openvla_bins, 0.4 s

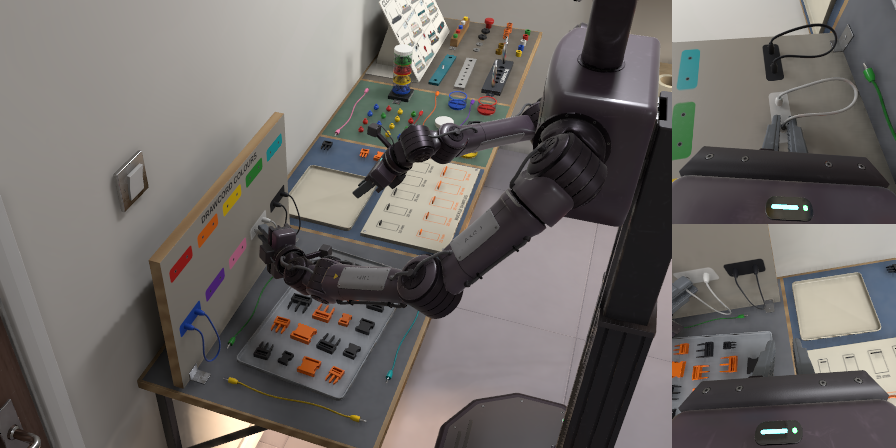R 61 -84 1869, -57 45 69, 42 -56 71, 24. L -166 19 1802, -47 -43 77, -7 89 45, 10. Base. Camera 1276, 0 -78 -63

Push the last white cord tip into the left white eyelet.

128 128 128 128 128 128 56 122 127 130 128 128 128 1 128 128 128
